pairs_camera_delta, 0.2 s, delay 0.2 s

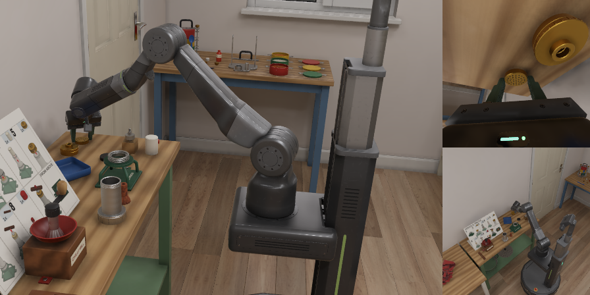R -489 -36 1863, -25 64 73, -90 13 -42, 48. Base. Camera 737, 5 -92 -39

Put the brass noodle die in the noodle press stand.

position x=+2 y=-15 z=-8 grip=-10 | base forward=+0 left=+0 turn_left=+0.0
